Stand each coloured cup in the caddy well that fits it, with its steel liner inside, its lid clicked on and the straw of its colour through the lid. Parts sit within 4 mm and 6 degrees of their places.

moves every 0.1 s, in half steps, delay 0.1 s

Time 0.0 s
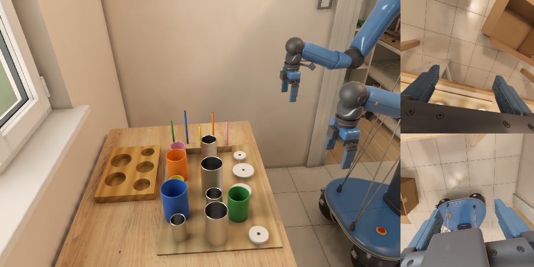C533 R590656561500600500488500599094e664621580 L602656445500600500512500401094e675620469

hold
R497500501 L500500500499506502500
R493500502499500502500 L502498501497516503500
R489498503498502506500 L503498499494526505500
R486498504498502508500 L503496499492534506500
R482498505497502510500 L503494499491544508500
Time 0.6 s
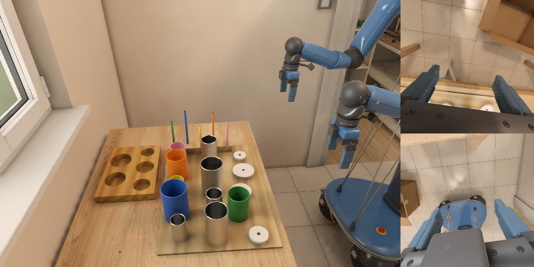C533 R588656561497600499489500599094e664621580 L602656444497600497497497400094e676621470

R479498506497502510500 L504494499489550507500
R477498507499504510500 L505492497486552506500
R475498507498504512500 L505490497486554506500
R477498507496502511500 L507490498484554505500
R477496507497502510500 L507490498482554505500
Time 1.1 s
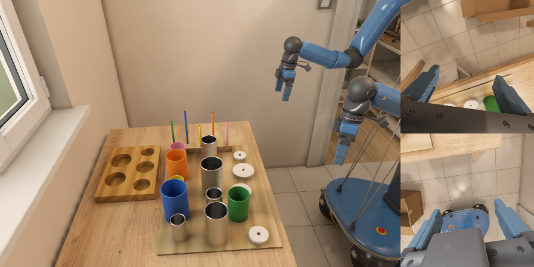C533 R582656563487599497491502600094e664621581 L604654444487599489451484414094e682623472

R477496507499502510500 L507488498482554503500
R477496507498504512500 L507486498480552502500
R479494508498504512500 L507484498479552502500
R478494510498502512500 L509486499479552500500
R478494510497502510500 L509484499479552500500
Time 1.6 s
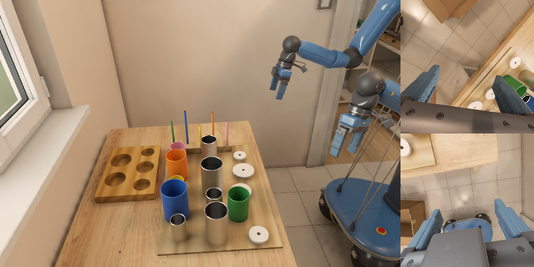C533 R576654565477597496494503600094e664621582 L606650443477595480416470454094e689626475

R476494509497504510500 L511482499477550499500
R476492509498504512500 L511480499473550498500
R479492508498502512500 L511480499473550498500
R478492510499502510500 L511478497474550496500
R478492510499502510500 L511478497472550496500
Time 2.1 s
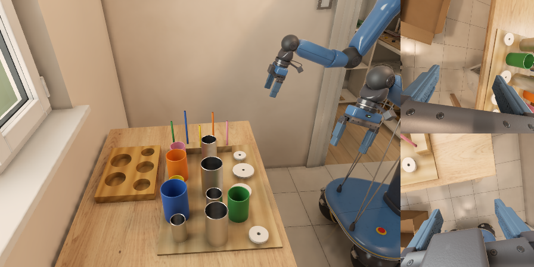C533 R568652568467594495496504600094e663621584 L609644443465589471406467512094e697629478

R478492510498502512500 L513478500470548495500
R478492510498504512500 L513476500469546492500
R479490512498504512500 L515474500469546492500
R479490512499502510500 L515472498469546492500
R482490511499502510500 L515476498471540493500
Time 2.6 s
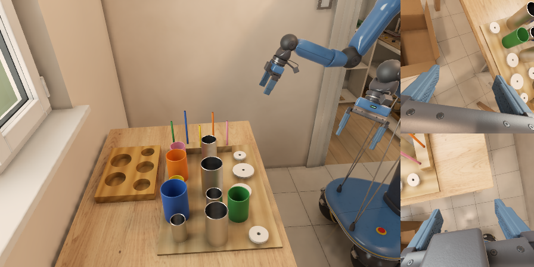C533 R563650571457590494498506600094e663621584 L612638443457583464419482556094e703630480

R483490507498502508500 L511478499475532494500
R487494507498502506500 L509484499479524493500
R492496506500502506500 L506488500485518495500
R497498503 L504492501492510498500
L502498501498504499500
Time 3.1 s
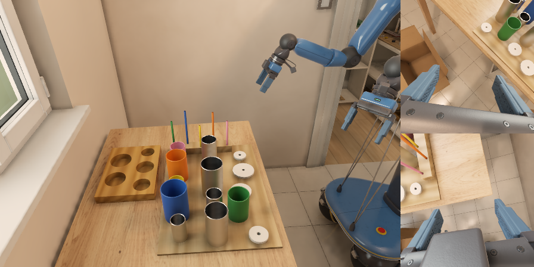C533 R559649573452587494500506600094e663622585 L615633443452578460436500577094e708631481

hold
hold
hold
B501500499
B503501498
L500498500 B506502496
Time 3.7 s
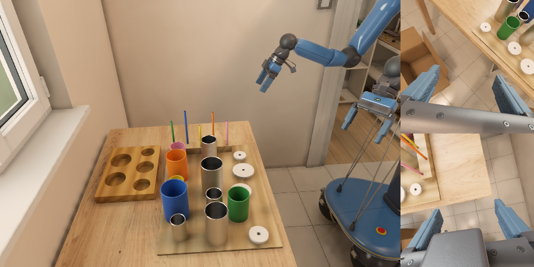C533 R559648573451587494500506600094e663621585 L614633443451578460437500578094e708631481

B509504494
B512505492
B515506490
B518506489
B521507487
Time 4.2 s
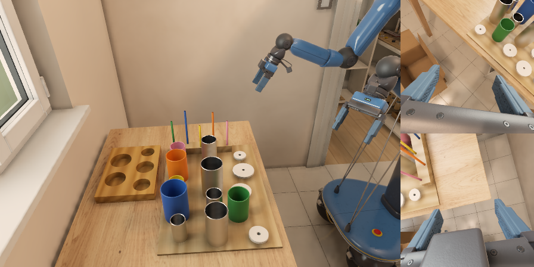C533 R554649575451587496503506600094e659621584 L606633443450578462439500579094e702631479

B523508485
B525510483
B527510482
B530511480
B531511479
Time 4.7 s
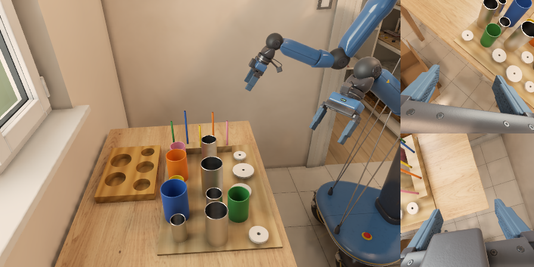C533 R543648580451587499509506599094e649621582 L586633445448578465444500583094e685631475

B533512478
B534512477
B536513476
B537513476
B537513476
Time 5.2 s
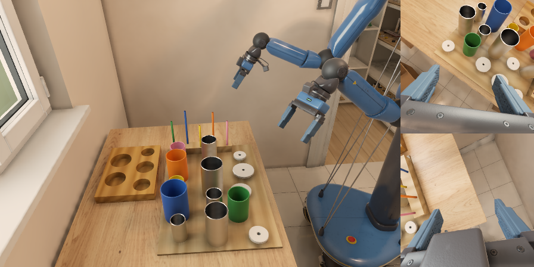C533 R529649587451587503518506598094e636621581 L560633449445578470452500588094e662631470

B538513475
B538513475
B538513475
R500500500 B538514475
B537514475
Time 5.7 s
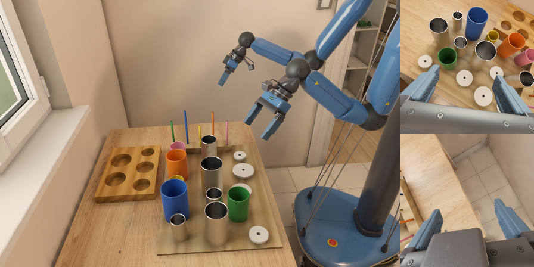C533 R513649598452587508528506596094e616621580 L529633458442578476462500592094e630631468

B536513476
B535512477
B534512478
B533512478
B531511479
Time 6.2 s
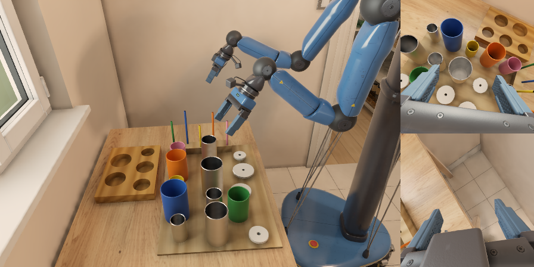C533 R502649608453587512536506593094e605621581 L506633466440578481469500595094e610631468

B529510481
B527510482
B525509483
B523508485
B520508487
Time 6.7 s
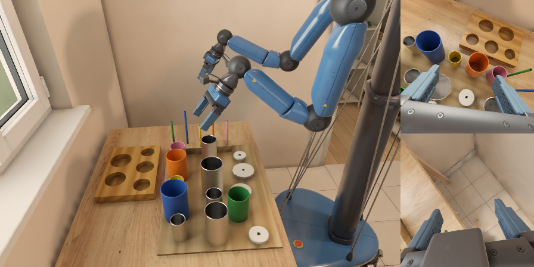C533 R492649617454587516543506590094e593621583 L487633475439578485476500597094e590631470

B517507489
B514505490
B512504492
B509503494
B506502496
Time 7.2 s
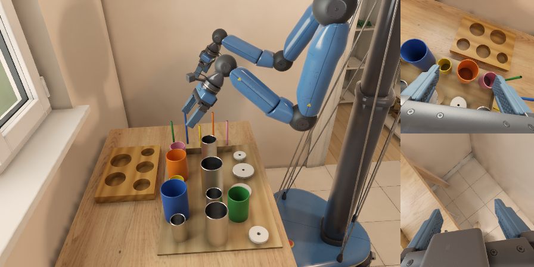C533 R487649622455587518546506588094e585621585 L476633481438578488480500598094e577631472

hold
hold
hold
hold
hold
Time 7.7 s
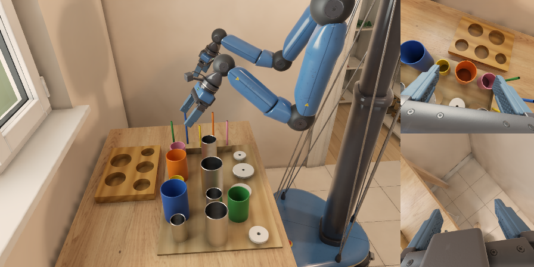C533 R487649623454587518546506588094e585621585 L476633482438578488480500598094e576631472

hold
R500502500 L500502500
R500512500e500512500 L500512500e500512500
R500528500e500530500 L500528500e498530500
R500542500e500542500 L500542500e500542500
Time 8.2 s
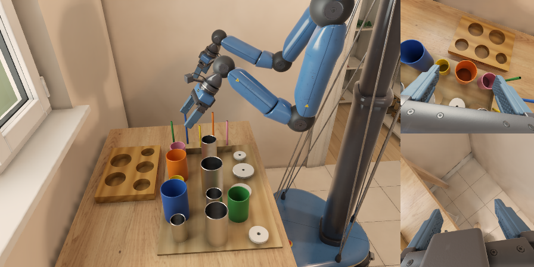C533 R487651623455587518546506588094e585622585 L475635482438578488480500598094e577632472

R500548500e502544500 L500548500e504544499
R500548500e502542500 L500548500e504542499
R500540500e500540500 L500542500e500540500
R500526500e496538501 L502528500e494538501
hold
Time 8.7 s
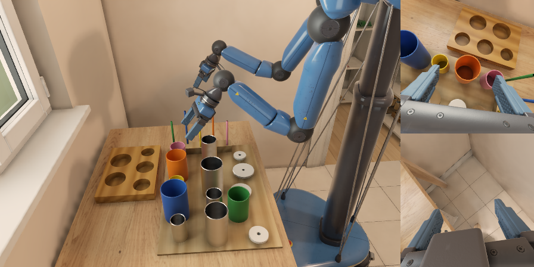C533 R487663623455587518546506588094e585634585 L475648482438578488480500598094e577644472

R502500500
hold
hold
L500500500
L498502500
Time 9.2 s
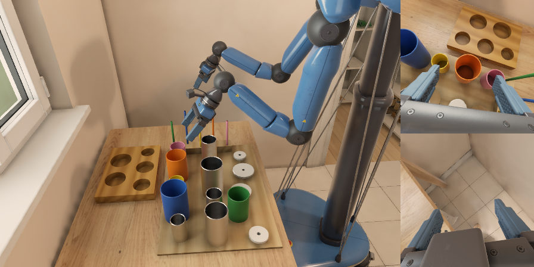C533 R487664623454587518546506588094e585637585 L476648482438578488480500598094e576646472

L492506500500500502500
L485514497499498504500
L475532497498498509500
L465546498498500511500
L457552498498498513500
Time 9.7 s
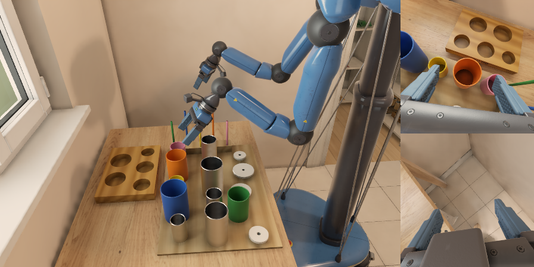C533 R487664623455587518546506588094e585637585 L471654481435575486480500598094e577646472

L455548498496498513500
L465540498498498511500
L476530501499500506500
L488520500499500504500
L496512499
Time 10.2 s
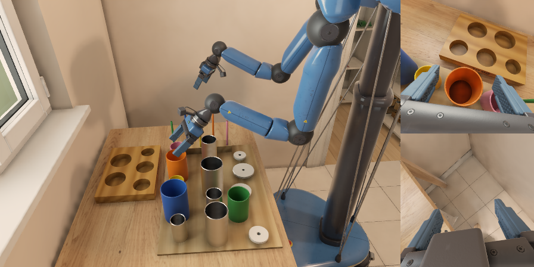C533 R487664623455587518546506588094e585637585 L461665481429569484478500598094e578646472

L500506500
L502502500
hold
hold
L502512500
L504524499
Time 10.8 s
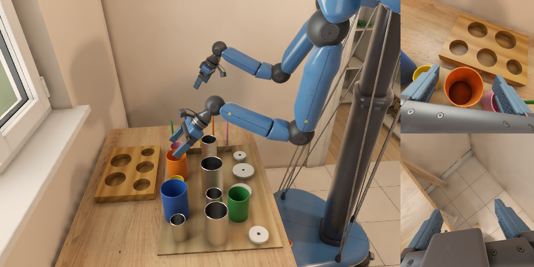C533 R487664623455587518546506588094e585637585 L461666481429568484478500598094e578646471

L502526500
L502526500
L500524500
L500520500500500502460
L500514500500500502460
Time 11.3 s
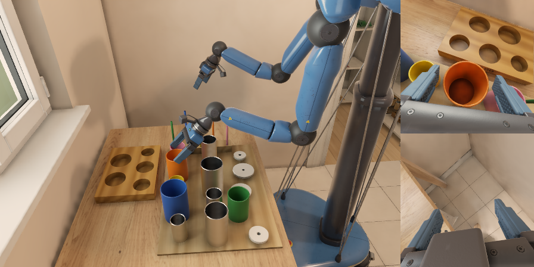C533 R487664623454587518546506588094e585637585 L462673481429568484478500598094e580646471

L500508500500500500460
L500504500
hold
L500500500500500500460
L500500500500500500490
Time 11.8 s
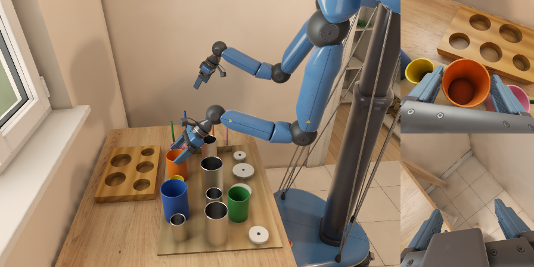C533 R487664623454587518546506588094e585637585 L462675481428568484478500598081e580646471

L500500500500500500490
L500500500500500500490
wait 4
L500488500
L494476499
L471472497
L448478494
L423490492
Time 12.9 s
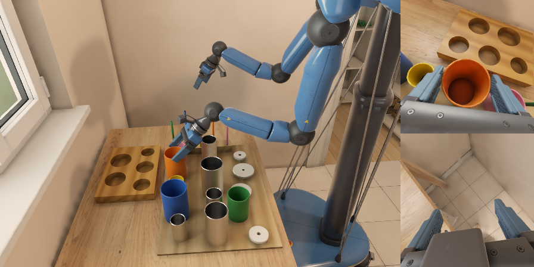C533 R487664623454587518546506588094e585637585 L459671481428568484478500598081e577646472

L407496491
L402492490
L403484492
R500500500 L400482490500502502500
L400486490
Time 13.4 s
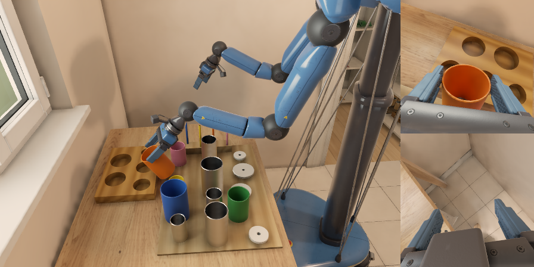C533 R487664623454587518546506588094e585637585 L434669478429569484478500598080e554641475

L400488490501502504500
L407488491
L417486491
L431484493500502500500
L448486494
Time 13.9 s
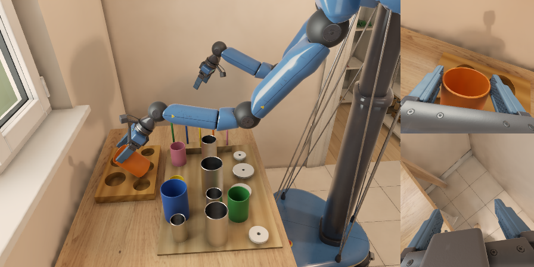C533 R487664623455587518546506588094e585637585 L407666476428568485479500598080e529627476

L463492497
L477500498
L487506498
hold
hold
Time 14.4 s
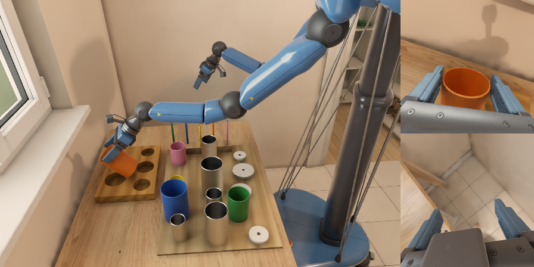C533 R487664623455587518546506588094e585637585 L397665474428568486480500598080e519618476

hold
hold
L500492500499500504500
L500484500498498509500
L502478502497498515500
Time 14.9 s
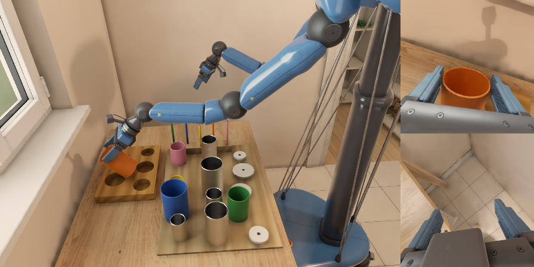C533 R487664623455587518546506588094e585637585 L397664474426566485480500598080e520618476

L502478502495500519500
L502478500494498523500
L500476500495498525500
L500478500495498527500
L502478500493498528500
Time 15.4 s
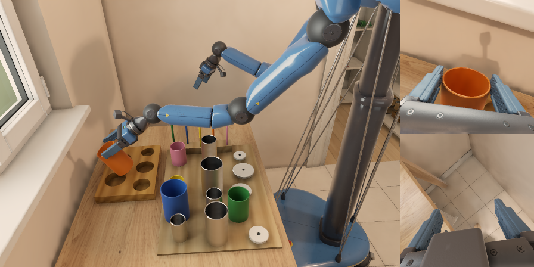C533 R487664623455587518546506588094e585637585 L397657474414546481478500598080e527626476

L502482500493498526500
L500482500495498525500
L502488500494498523500
L502490500496498521500
L502492500495498519500
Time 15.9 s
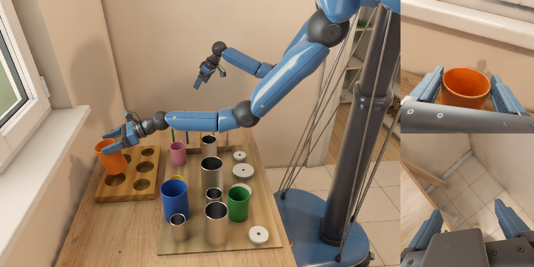C533 R487664623455587518546506588094e585637585 L397654474406526477476501597080e531628477

L502494502495498517500
L502494502497498515500
L502494500499500514500
L500496500498500513500
L500498500498500509500
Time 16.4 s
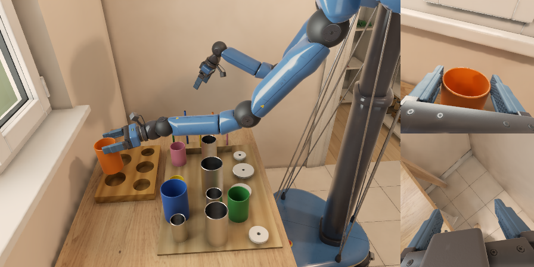C533 R487664623455587518546506588094e585637585 L398653475404510476475500597080e532629478

L500496500499500506500
L502498500499500504500
hold
hold
hold
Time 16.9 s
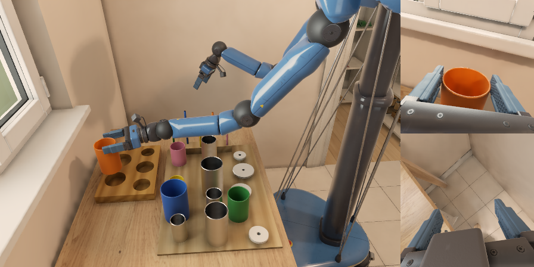C533 R487664623455587518546506588094e585637585 L398652475403507476476500597080e531628478

hold
hold
L502496498
hold
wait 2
R500504500 L500504500
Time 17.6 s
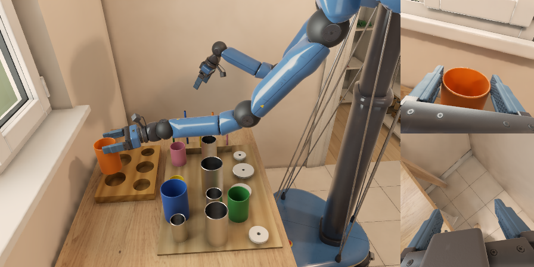C533 R487664623455587518546506588094e585637585 L398652474403507476476500597080e532629478

R500516500e500518500 L500518500e498518500
R500532500e500536500 L500532500e500536500
R500542500e500544500 L500542502e500542500
R500540500e500540500 L500540500e500540500
R502532500e500538500 L500530500e502538500
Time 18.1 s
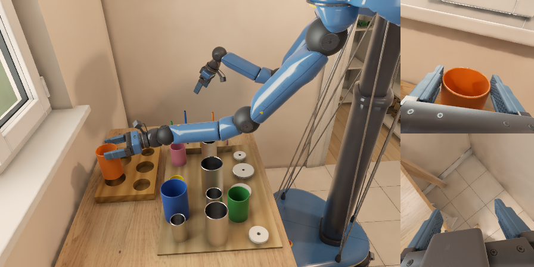C533 R487673623455587518546506588094e585645585 L398661475403507476476500597080e531637478

R502516500e498522500 L502514500e500524500
hold
L502498500
hold
hold
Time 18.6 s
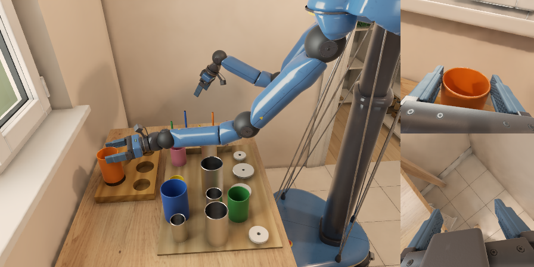C533 R487675623454587518546506588094e585648585 L398663474403507476476500597080e531640478

L500508500
L500514500502500498500
L500514500
L500514500
L502516500
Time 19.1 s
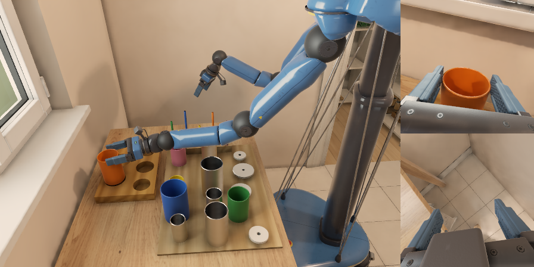C533 R487675623455587518546506588094e585648585 L398666474403508476476500597080e531639478

L500518500
L500520500
L500518502
L502514500
L500510500
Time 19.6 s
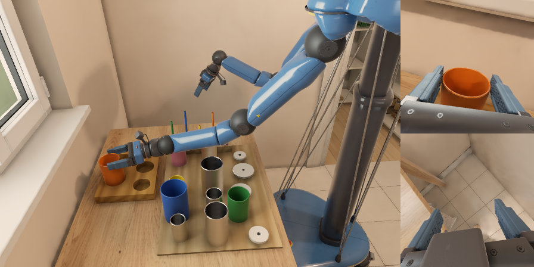C533 R487675623455587518546506588094e585648585 L398672475403508476476500597080e528637478

L500508500
L500506500
R500500500
hold
hold
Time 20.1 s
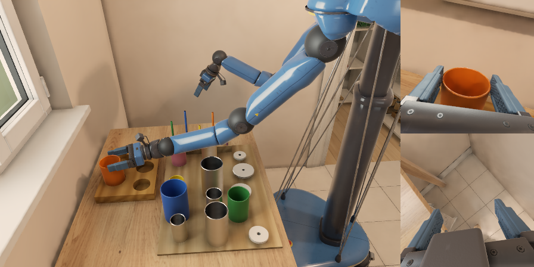C533 R487675623454587518546506588094e585648585 L398673475403508476476500597080e527636478

L500500500500500500513
hold
hold
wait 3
L502496500
L502480500
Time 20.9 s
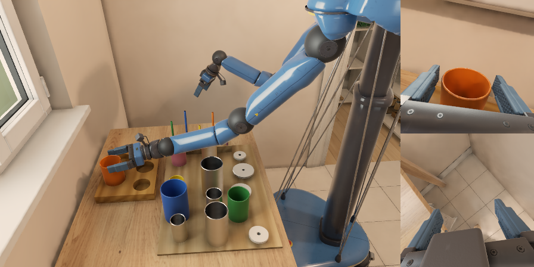C533 R487675623455587518546506588094e585648585 L398673475403508476476500597093e527636478

L504462497500498498500
L514458489501498496500
L525462483501498494500
L540474474502496489500
L555492465503492485500
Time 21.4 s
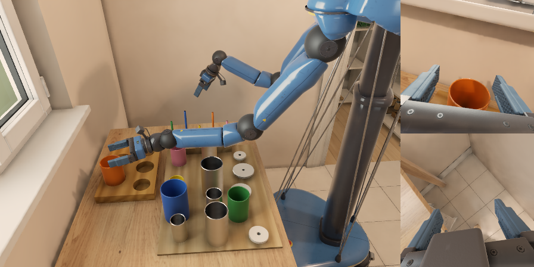C533 R487675623455587518546506588094e585648585 L402664472404512474474500596093e535642477

L566506459505492483500
L574502449508490478500
L585496443509488474500
L589492443511488470500
L587492441512486467500
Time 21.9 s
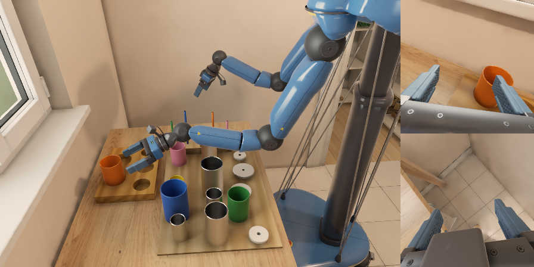C533 R487675623455587518546506588094e585648585 L422664459412533467465500594093e552652472

L585492443512486469500
L587496441512484469500
L588496439514482469500
L588496439515482473500
L583496444512482477500
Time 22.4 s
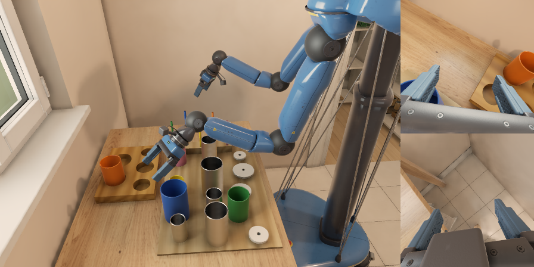C533 R487675623454587518546506588094e585648585 L447662443430561463453499588093e562655469

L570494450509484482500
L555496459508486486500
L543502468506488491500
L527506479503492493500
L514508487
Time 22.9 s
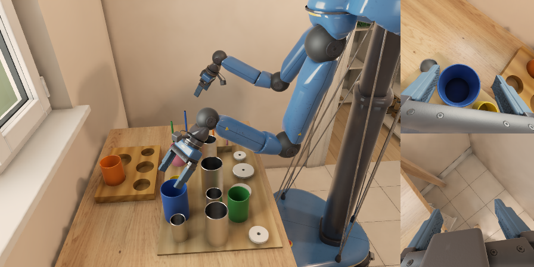C533 R487675623454587518546506588094e585648585 L463661432443572461443499582093e566656467

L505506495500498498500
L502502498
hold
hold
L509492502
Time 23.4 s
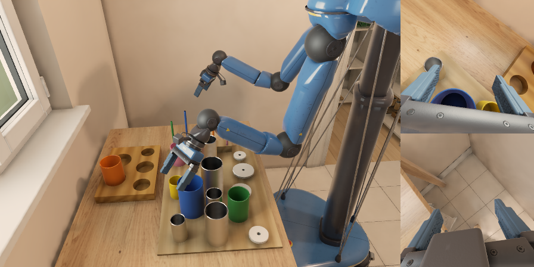C533 R487675623455587518546506588094e585648585 L464662431444573460442500581093e567656466

L522486506
L539494515
L553502523
L549500521
L537498515500502500500
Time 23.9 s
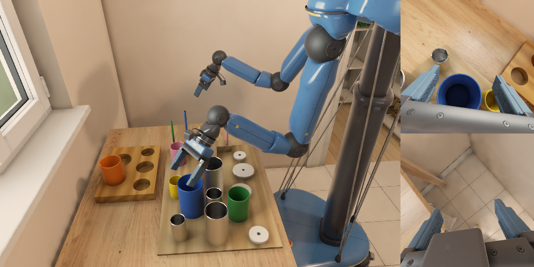C533 R487675623455587518546506588094e585648585 L473661435444573460442500581093e574657468

L520504506
L506510501
hold
hold
hold
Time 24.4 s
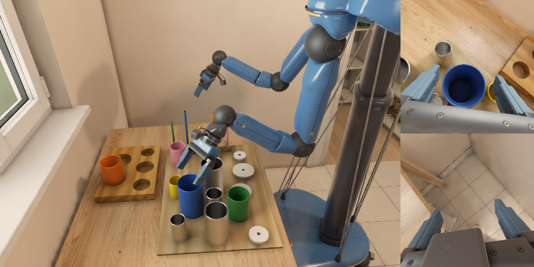C533 R487675623455587518546506588094e585648585 L477662436444573461443500582093e580658469

L502512502
L502526502
L500530500
L500526500
L502524500
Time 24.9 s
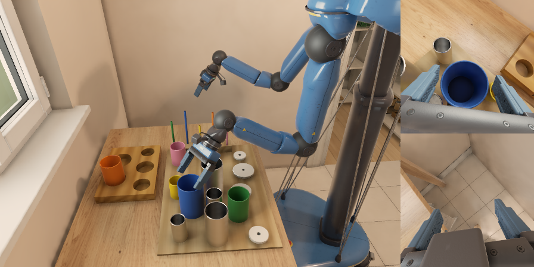C533 R487675623454587518546506588094e585648585 L477667436444573461443500582093e582658469

L502520500500500500460
L500514500500500500460
L500510500500500500460
hold
L500502500502500500490
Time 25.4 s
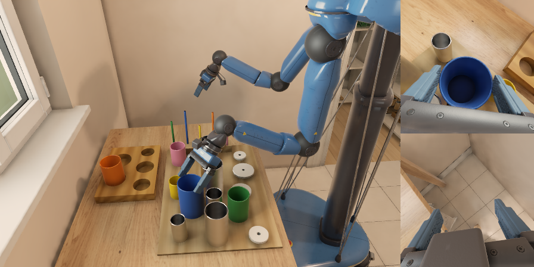C533 R487675623454587518546506588094e585648585 L477671436444573461443500582089e584658469

L500502500502500500490
L500502500500500500490
hold
hold
hold
L500488500
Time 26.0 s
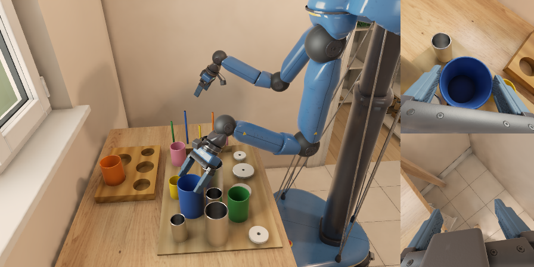C533 R487675623454587518546506588094e585648585 L477671436444573461443500582089e584658469

L500472500
L498450498
L494432501500502500500
L480416504
L464410505500504500500
